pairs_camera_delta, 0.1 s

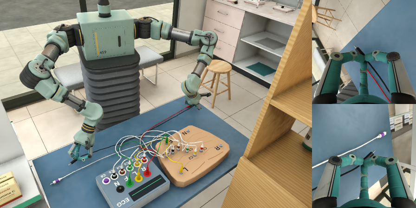R -365 255 1102, -38 91 17, -92 -39 0, 2, tips 0 -9 132, 6 3 129, -8 6 132. L 242 3 1466, 27 40 87, 47 74 -49, 2, tips 0 10 132, 6 -3 129, -8 -6 132. Base. Camera 929, 4 -79 -61

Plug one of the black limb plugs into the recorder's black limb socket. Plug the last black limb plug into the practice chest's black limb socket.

R: position x=+0 y=+0 z=+0 grip=-2 thumb thumb_x=+0 thumb_y=+5 thumb_z=-3 index index_x=-2 index_y=-1 index_z=-1 middle middle_x=+7 middle_y=-5 middle_z=-6 | L: position x=+0 y=+0 z=+0 rotation rx=+0.1 ry=-0.1 rz=-0.1 grip=-2 thumb thumb_x=+0 thumb_y=-4 thumb_z=-3 index index_x=-3 index_y=+2 index_z=-2 middle middle_x=+7 middle_y=+5 middle_z=-5 | base forward=+0 left=+0 turn_left=+0.0
